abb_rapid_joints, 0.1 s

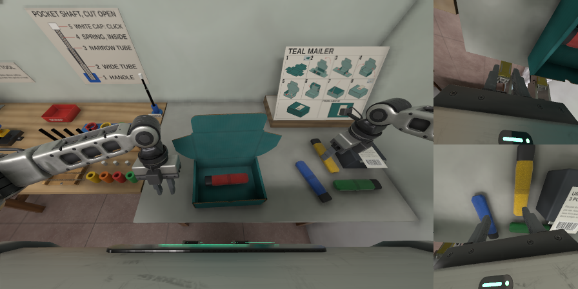R joints 69 76 -93 94 82 -67 0, 394 -438 862, 2 -1 -100, 33 -94 1, 68. L joints 46 47 -71 123 77 -98 75, 254 156 878, -34 -2 -94, 5 -100 0, 28. Torso joints 463. Base. Head 0 55. Camera 112 0 1325, 57 0 -82, 0 -100 0
T_ROB_R: MoveAbsJ [69.4,76.1,-93.1,94.1,82.3,-66.6,0.3], vmax, fine, tool0;
T_ROB_R: g_MoveTo 68.0;
T_ROB_L: MoveAbsJ [45.9,46.7,-71.0,122.7,77.0,-98.4,75.0], vmax, fine, tool0;
T_ROB_L: g_MoveTo 28.4;
Set_torso [463.1];
Set_base [0.0,0.0,0.0];
Set_head [-0.1,55.0];

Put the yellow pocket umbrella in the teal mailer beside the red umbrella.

T_ROB_R: MoveAbsJ [68.7,70.4,-91.1,80.1,86.0,-67.7,-2.6], vmax, fine, tool0;
Set_head [-0.2,54.9];
